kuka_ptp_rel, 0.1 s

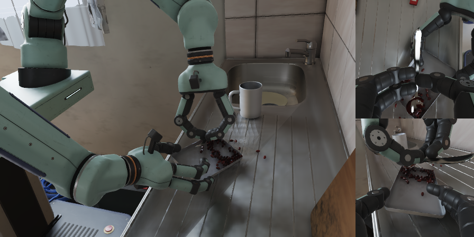R joints 24 57 13 109 81 42 -85, 670 -61 43, 42 81 -41, 84 -52 -16, 86, tips 0 -60 176, 15 31 176, -15 65 178. L joints -38 60 -35 82 25 50 -16, 711 -36 96, 10 -29 -95, -99 -12 -7, 0, tips 0 13 159, 15 -7 160, -15 -7 160. Torso joints 541. Camera 865 -605 469, -32 82 -47, 94 31 -11

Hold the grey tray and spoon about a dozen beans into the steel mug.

R: GRIP(70.9)
L: PTP_REL {A1 0.28, A2 1.96, A3 -0.67, A4 -4.39, A5 -3.99, A6 6.03, A7 -0.27}
L: GRIP(0.5)
